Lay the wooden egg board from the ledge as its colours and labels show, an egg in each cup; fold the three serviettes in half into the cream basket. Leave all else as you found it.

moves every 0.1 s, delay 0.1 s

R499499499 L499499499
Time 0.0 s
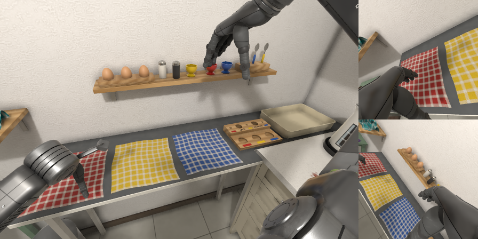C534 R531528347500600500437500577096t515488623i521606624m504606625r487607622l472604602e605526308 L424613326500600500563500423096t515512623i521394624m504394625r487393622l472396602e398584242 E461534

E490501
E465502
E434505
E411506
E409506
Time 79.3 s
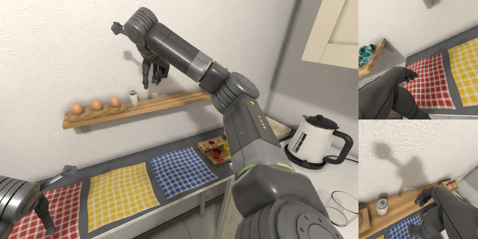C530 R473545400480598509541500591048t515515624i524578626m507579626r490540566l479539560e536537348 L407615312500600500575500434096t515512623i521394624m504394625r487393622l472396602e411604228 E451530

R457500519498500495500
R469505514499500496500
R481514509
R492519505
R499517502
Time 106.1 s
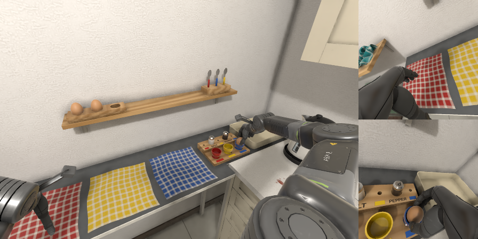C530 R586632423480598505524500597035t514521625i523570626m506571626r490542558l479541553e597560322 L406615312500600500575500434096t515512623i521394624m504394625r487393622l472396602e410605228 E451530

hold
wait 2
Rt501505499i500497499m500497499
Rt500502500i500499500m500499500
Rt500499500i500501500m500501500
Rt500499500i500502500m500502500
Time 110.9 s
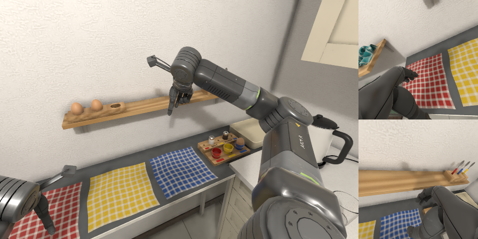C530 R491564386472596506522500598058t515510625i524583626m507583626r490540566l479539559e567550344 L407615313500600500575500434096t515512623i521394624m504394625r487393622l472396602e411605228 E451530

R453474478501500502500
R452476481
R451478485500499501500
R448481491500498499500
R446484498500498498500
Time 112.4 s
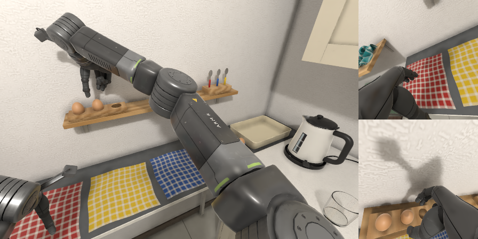C530 R423551390479598503517500598058t515510625i524583626m507583626r490540566l479539559e498534338 L408615313500600500575500434096t515512623i521394624m504394625r487393622l472396602e412605228 E451530

R501510500
hold
R500500498
hold
hold
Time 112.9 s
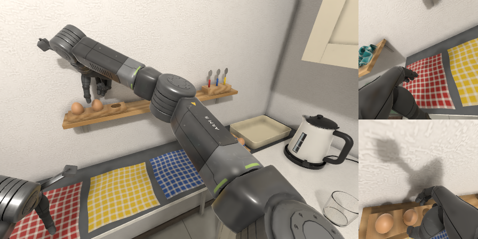C530 R423555391479598504517500598058t515510625i524583626m507583626r490540566l479539559e498536338 L407615313500600500575500434096t515512623i521394624m504394625r487393622l472396602e411605228 E451530

hold
hold
R502498498
R502498498
hold
hold
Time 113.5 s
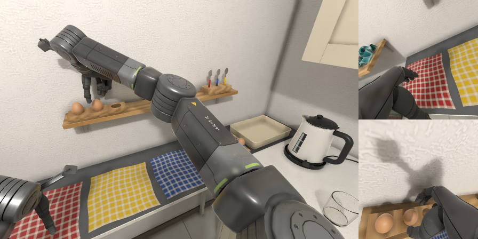C530 R423555391479598504517500598058t515510625i524583626m507583626r490540566l479539559e499536339 L407615313500600500575500434096t515512623i521394624m504394625r487393622l472396602e411605228 E451530

R500502498
R500505498
R499509499
R499512499
R500513499
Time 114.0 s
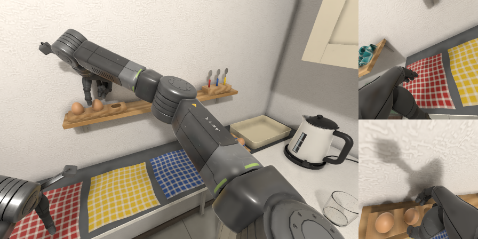C530 R422559391479598504517500598058t515510625i524583626m507583626r490540566l479539559e499538340 L407615313500600500575500434096t515512623i521394624m504394625r487393622l472396602e411605228 E451530

R500512498e503505503
R500510498e503503502
R500508498
hold
hold
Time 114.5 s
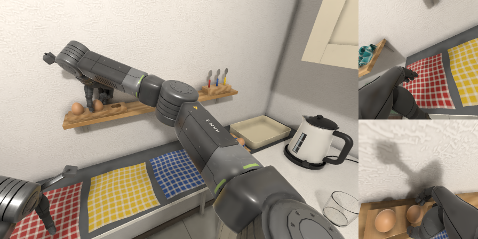C530 R422565391479598504517500598058t515510625i524583626m507583626r490540566l479539559e501541341 L407615313500600500575500434096t515512623i521394624m504394625r487393622l472396602e411605228 E451530

hold
Rt500502500i500498500m500497500
Rt500505500i500495500m500494500
hold
Rt500504500i500495500m500494500
Rt500504500i500495500m500494500
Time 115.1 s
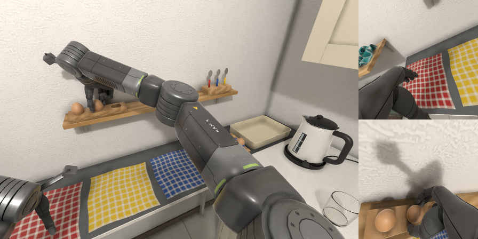C530 R422565391479598504517500598048t515515625i524578626m506577626r490540566l479539559e501541341 L407615313500600500575500434096t515512623i521394624m504394625r487393622l472396602e411605228 E451530

Rt500504500i500494500m500494500
Rt499504500i500494500m500494500
Rt499504500i500494500m500494500
Rt500500499i500494499m500498499
Rt500503499i500498499m500497498
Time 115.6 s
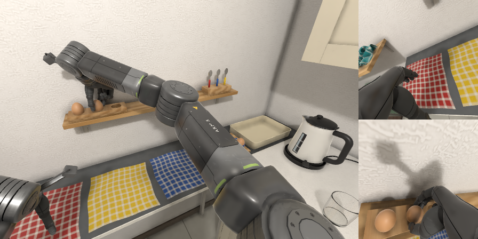C530 R422564391479598504518500598037t515518625i524570626m507570626r490540566l479539559e501541341 L407615313500600500575500434096t515512623i521394624m504394625r487393622l472396602e411605228 E451530

Rt501508499i499497499m500496498r500500498l500500499
Rt501509499r500500497l500500497
Rt501507499i500498500m500498500r500500497
Rr500500497l501500497
Rt500506499m500497499l500501498
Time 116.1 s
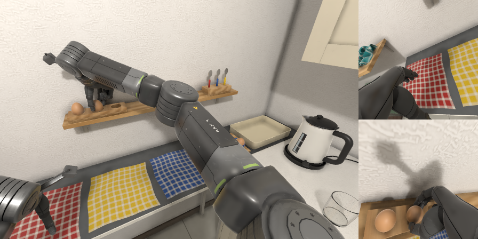C530 R422565391479598504517500598036t515519624i524571626m507570626r490540563l479539557e501541341 L407615313500600500575500434096t515512623i521394624m504394625r487393622l472396602e411605228 E451530

Ri499497499r500501498
Rl500501499
Rr499501498l500501499
R501497498t500507499
R501493498l500500499
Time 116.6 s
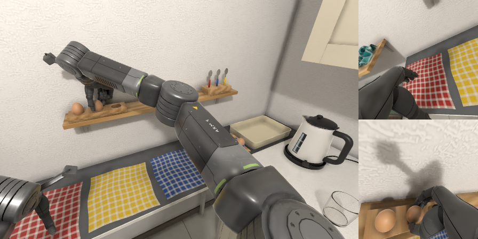C530 R422565391479598503517500598036t515519624i523570625m507569625r490541559l478541554e501541341 L407615313500600500575500434096t515512623i521394624m504394625r487393622l472396602e411605228 E451530

R500487498r500501499
R500482497501499500500
R505481495m500496499
R514484492
R524490489i500496499r500500499l501501499
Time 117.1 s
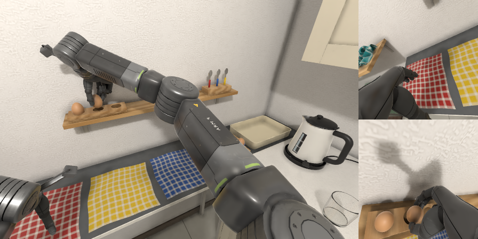C530 R425558390479598504517499599036t515519624i523570625m507569625r490542559l478540553e503538341 L408615313500600500575500434096t515512623i521394624m504394625r487393622l472396602e412605228 E451530

R532497486t501508499
R538501484
R542502482i500497500e542505513
R545502481e544506511
R547503481e546505508
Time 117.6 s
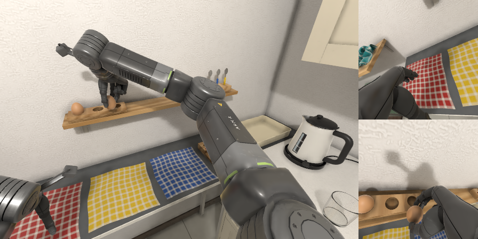C530 R444558383479598505517499599036t515519624i524570625m507569625r490542558l479541553e523541348 L407615312500600500575500434096t515512623i521394624m504394625r487393622l472396602e411605228 E451530

R547505484e545510506
R548507488e546509503
R548510493
R548512497
R547514501
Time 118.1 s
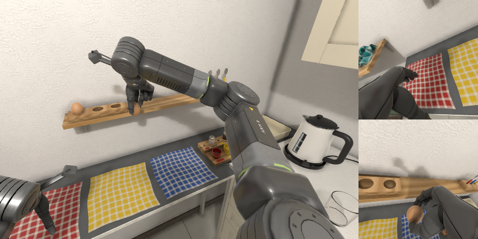C530 R465562378479598505517499599036t515519624i524570626m507569625r490542558l479541553e542544349 L407615313500600500575500434096t515512623i521394624m504394625r487393622l472396602e411605228 E451530

R545515505
R544517509
R543518513
R542519514
R542519514
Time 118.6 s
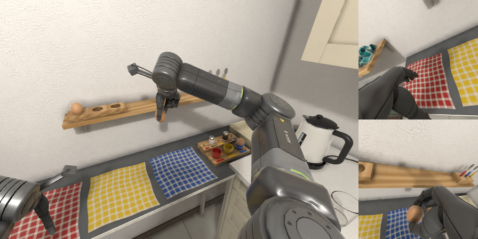C530 R489572384479598504517499599036t515519624i524570626m507569625r490542558l479541553e568552344 L407615313500600500575500434096t515512623i521394624m504394625r487393622l472396602e411605228 E451530

R542519514
R542519515
R542519515
R542519514
R542519514
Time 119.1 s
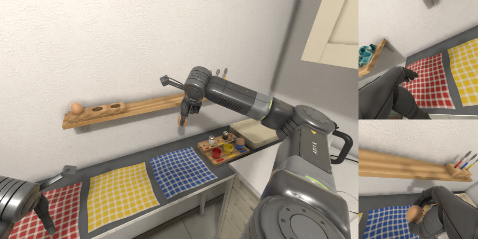C530 R511582392479598504517499599036t515519624i524570626m507569625r490542558l479541553e586556333 L407615313500600500575500434096t515512623i521394624m504394625r487393622l472396602e411605228 E451530

R541519514
R542519515
R541519515e520503481
R542519515e518504481
R542519515e516504484
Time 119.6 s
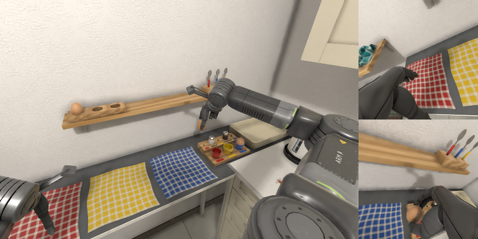C530 R532593400479598504516500599036t515519624i524570626m507569625r490542558l479541553e597557322 L407615312500600500575500434096t515512623i521394624m504394625r487393622l472396602e410605228 E451530

R542519515
R541519515
R541520514500501499500
R541520515
R540521515
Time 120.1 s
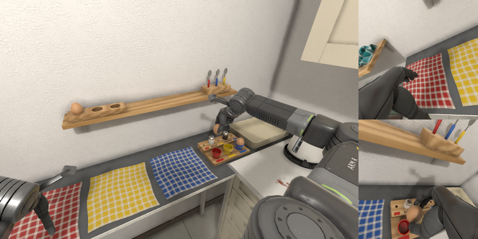C530 R551603408480598504517500599036t515519624i524570626m507569625r490542558l479541553e601557317 L407615312500600500575500434096t515512623i521394624m504394625r487393622l472396602e410605228 E451530

R540523515
R533525512
R525527509
R514527505e498504504
R505525502
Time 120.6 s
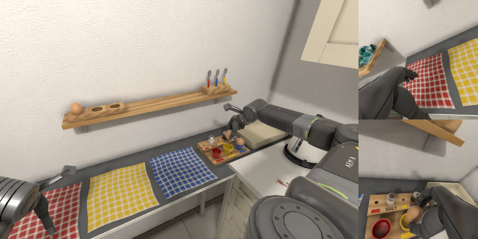C530 R568617415480598504517500599036t515519624i524570626m507569625r490542558l479541553e602557316 L406615312500600500575500434096t515512623i521394624m504394625r487393622l472396602e410605228 E451530

R500521500
R499516499
R499510499
hold
hold
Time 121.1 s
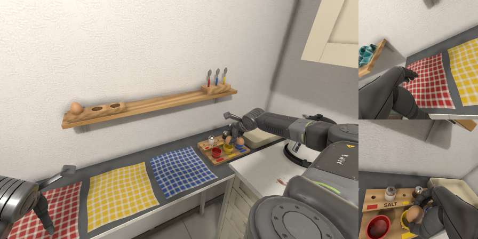C530 R568625415480598504517500598036t515519624i524570626m507569625r490542558l479541553e601557317 L407614312500600500575500434096t515512623i521394624m504394625r487393622l472396602e410605228 E451530

hold
hold
Rt501508499i499496499
R498498499
hold
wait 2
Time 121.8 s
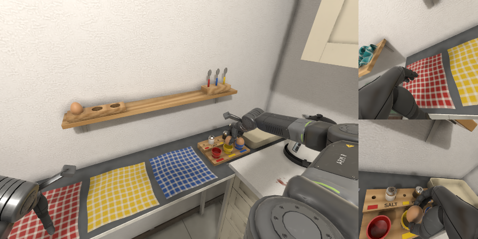C530 R568625415480598504517499598036t515519624i524570625m507569625r490542558l479541553e601557317 L407615312500600500575500434096t515512623i521394624m504394625r487393622l472396602e410605228 E451530

R499500498
R499502498
R499504497
R500505497500500501500
R500506497
R500506497
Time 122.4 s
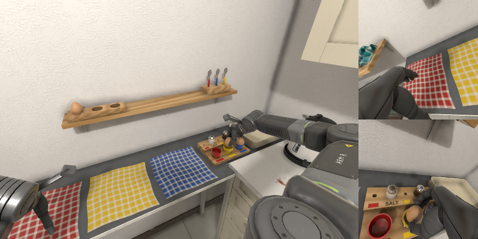C530 R568627414479598504517500598036t515519624i524570625m507569625r490542558l479541553e601557317 L407615312500600500575500434096t515512623i521394624m504394625r487393622l472396602e410605228 E451530

R499503498
hold
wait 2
R499500499
R499501499
R499502499
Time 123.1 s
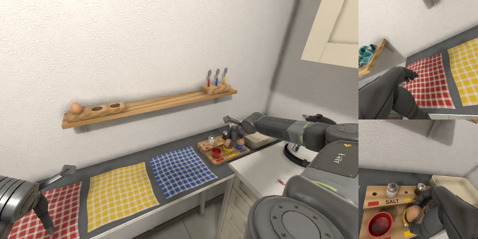C530 R568629414479598504517500598036t515519624i524570625m507569625r490542558l479541553e601557318 L407615312500600500575500434096t515512623i521394624m504394625r487393622l472396602e410605228 E451530

R500502499500500499500
R500502499
R499501499
R499501499
R499502499
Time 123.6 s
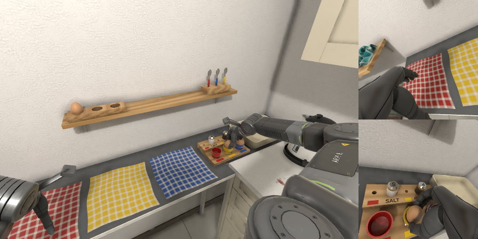C530 R568631414480598504517500598036t515519624i524570625m507569625r490542558l479541553e600557318 L407615312500600500575500434096t515512623i521394624m504394625r487393622l472396602e410605228 E451530

R500502498
R500502498
R499498498m499498500
R499498499
hold
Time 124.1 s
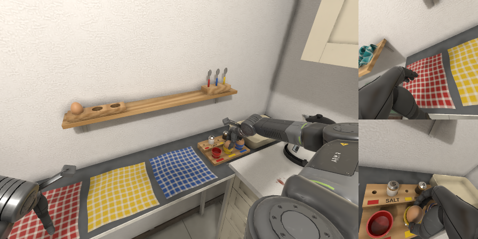C530 R568631414480598504517500598036t515519624i524570625m506570626r490542558l479541553e600557319 L407615312500600500575500434096t515512623i521394624m504394625r487393622l472396602e410605228 E451530

hold
hold
hold
R500499498t500504500i500498500m500498500
Rt500499500i500499500m500499500
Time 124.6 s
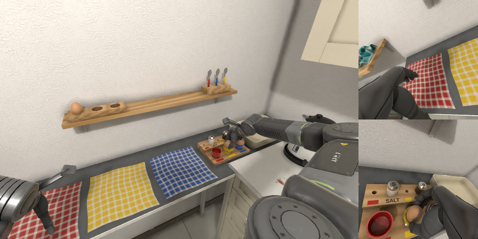C530 R568631414480598504517500598036t515519624i524570625m506570626r490542558l479541553e600557318 L407614312500600500575500434096t515512623i521394624m504394625r487393622l472396602e410605228 E451530

Ri500501500m500501500
Rt500499500i500502500m500502500
Rt500498500i500503500m500503500
Rt500497500i500503500m500504500
Rt500492500i500509500m500512500r500500502l500499502
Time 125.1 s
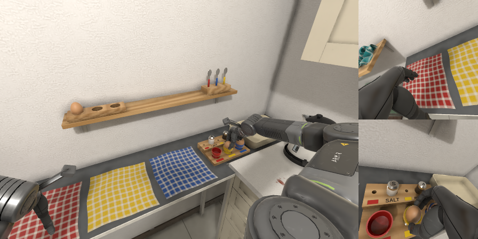C530 R568631414480598504517500598042t515516624i524573626m506573626r490542558l479541553e600557318 L407615312500600500575500434096t515512623i521394624m504394625r487393622l472396602e410605228 E451530

Ri500510500m500511500l500499504
Rt500496500r500497504
Rr500498504l500500503
hold
Rr500500502l500500502
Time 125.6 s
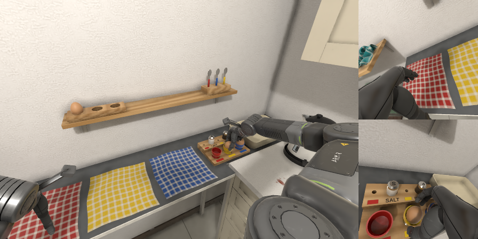C530 R568631414480598504517500598058t515510624i524583626m506583626r490540564l478540558e600557318 L407615312500600500575500434096t515512623i521394624m504394625r487393622l472396602e410605228 E451530

Rr500500502
Rr500500502
Rl501499501
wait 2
R499491499
R499483499
R499472499
R496465497
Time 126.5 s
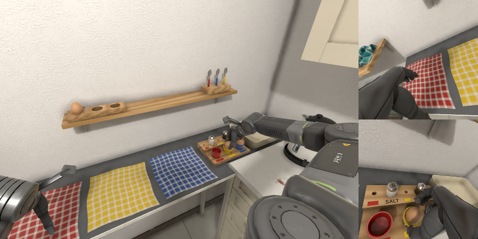C530 R568627414480598504517500598058t515510624i524583626m506583626r490540566l479539559e601557317 L407615312500600500575500434096t515512623i521394624m504394625r487393622l472396602e410605228 E451530

R486460495500500501500
R473459492
R462462489500499501500
R456467488500499501500
R454470488
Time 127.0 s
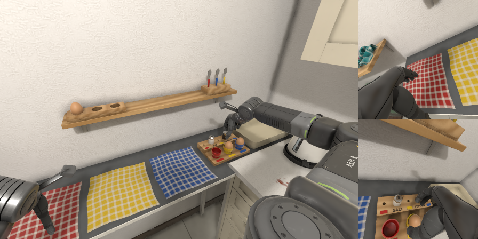C530 R557609411479598504517500599058t515510624i524583626m506584626r490540566l479539559e602556316 L407614312500600500575500434096t515512623i521394624m504394625r487393622l472396602e410605228 E451530

R453470487500500502500
R453470486
R453470485
R453472483500500501500
R454474482
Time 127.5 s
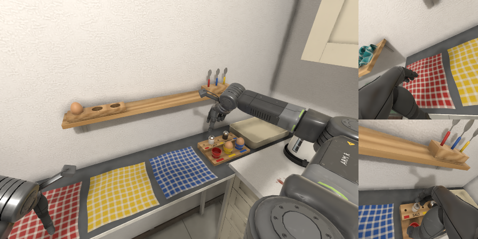C530 R535595405477597504517500599058t515510624i524583626m506584626r490540566l479539559e598556322 L407615312500600500575500434096t515512623i521394624m504394625r487393622l472396602e410605228 E451530

R453474480500499502500
R454474479
R454475478
R454475478500499501500
R454475478
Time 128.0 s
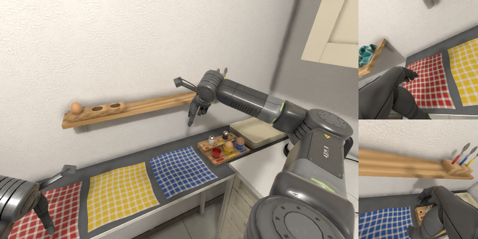C530 R510581395475597504516500599058t515510624i524583626m506584626r490540566l479539559e585556334 L407615312500600500575500434096t515512623i521394624m504394625r487393622l472396602e410605228 E451530

R454474478500499502500e467495521
R455475478e465492520
R454475477e463489519
R454475477500499501500
R455475478
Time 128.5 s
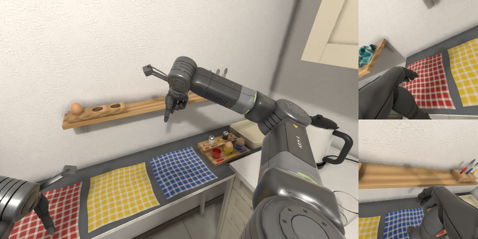C530 R487569384473596504515500599058t515510624i524583626m506584626r490540566l479539559e566552344 L407615312500600500575500434096t515512623i521394624m504394625r487393622l472396602e411605228 E451530

R455475478
R455475477500500501500
R455475478501499502500
R454476479
R453477483e453482501
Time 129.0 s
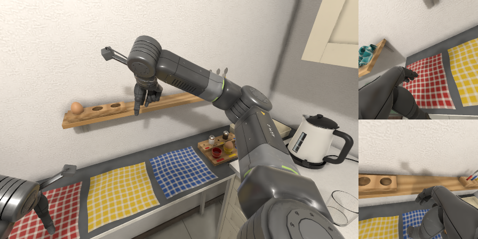C530 R464557373471596504514500599058t515510624i524583626m506584626r490540566l479539559e543545349 L407615313500600500575500434096t515512623i521394624m504394625r487393622l472396602e411604228 E451530

R450478487e450479497
R448482494500499499500
R446486500500499498500
R446490508500499498500
R448493513500500498500
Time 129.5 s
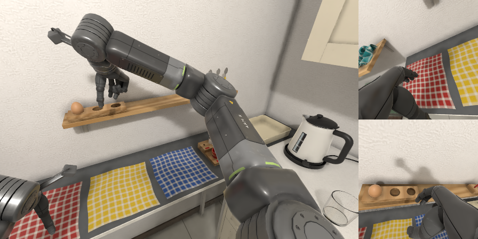C530 R438549371473596503513501599058t515510624i524583626m506584626r490540566l479539559e516536346 L407615313500600500575500434096t515512623i521394624m504394625r487393622l472396602e411604228 E451530

R448495518500499497500
R451496520500499497500
R458498518501500497500
R466498514501500498500
R474502511501500498500
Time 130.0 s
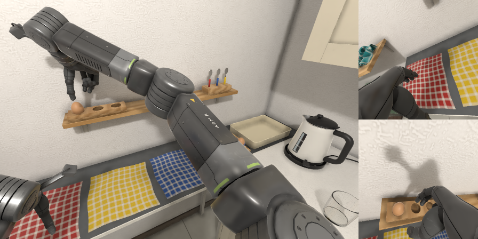C530 R414547380478598502512501599058t515510624i524583626m506584626r490540566l479539559e490531331 L407615313500600500575500434096t515512623i521394624m504394625r487393622l472396602e412604228 E451530

R483511508
R491517506
R497518504
R500513502
R501506500
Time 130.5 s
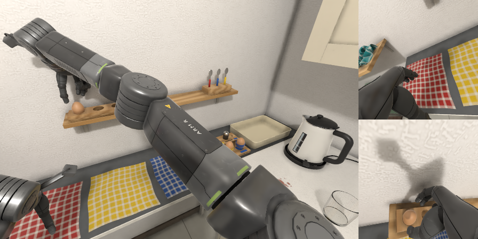C530 R407554383480598502512501599058t515510624i524583626m506584626r490540566l479539559e483534327 L408615313500600500575500434096t515512623i521394624m504394625r487393622l472396602e412604229 E451530

hold
hold
hold
hold
R502499498
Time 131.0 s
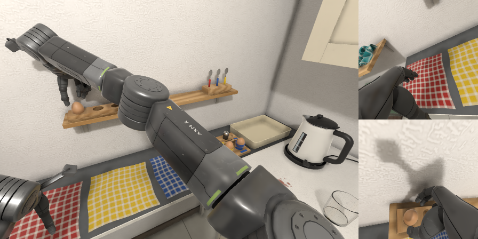C530 R407555384479598502512500599058t515510624i524583626m506584626r490540566l479539559e483534327 L408615313500600500575500434096t515512623i521394624m504394625r487393622l472396602e412604229 E451530

R503499498
hold
hold
hold
R500502498
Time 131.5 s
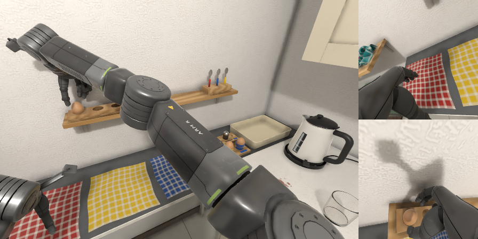C530 R408555383479598502512501599058t515510624i524583626m506584626r490540566l479539559e484534328 L408615313500600500575500434096t515512623i521394624m504394625r487393622l472396602e412604228 E451530

R500505498
R500509498
R500511498501499500500e504504506
R500513499
R501512499
